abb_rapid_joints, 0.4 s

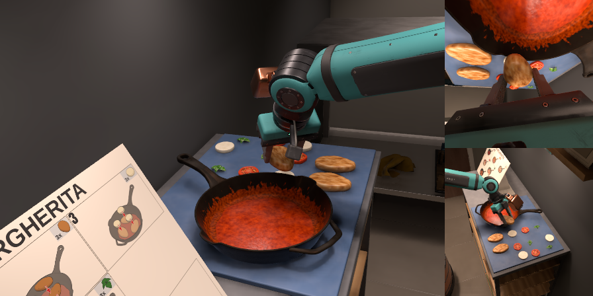R joints -6 5 101 -25 52 53, 788 7 103, 42 -29 -86, 57 82 0, 51. Camera 294 636 518, 66 -61 -44, -71 -70 -8
MoveAbsJ [-6.4,4.9,101.2,-24.8,52.5,52.7], vmax, fine, tool0;
g_MoveTo 51.3;

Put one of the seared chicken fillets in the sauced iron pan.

MoveAbsJ [-16.4,10.6,96.2,-31.8,66.6,83.7], vmax, fine, tool0;
g_MoveTo 45.8;
